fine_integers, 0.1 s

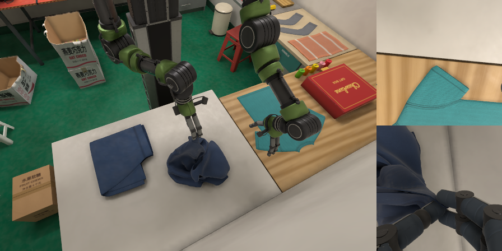R 505 -75 268, 69 6 -72, 72 -7 69, 0, tips 0 -3 144, 12 6 145, -12 5 145. L 600 221 164, 0 0 -100, -100 0 0, 126, tips 0 75 145, 12 -74 147, -12 -74 147. Base. Camera 753 -257 865, -43 25 -87, 43 90 5
50506,-7480,26819,18378,17571,8024,0,0,-278,14376,1152,588,14497,-1151,500,14545,60007,22119,16411,22201,-22200,-27,12610,0,7519,14542,1152,-7410,14652,-1151,-7410,14652,0,0,0

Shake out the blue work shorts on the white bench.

51741,-6623,31862,17525,16771,9403,0,0,2385,12512,1152,-1505,13354,-1152,-1599,13371,60025,22126,16398,22206,-22205,-34,12610,0,7520,14542,1152,-7410,14652,-1152,-7410,14652,0,-5,-2
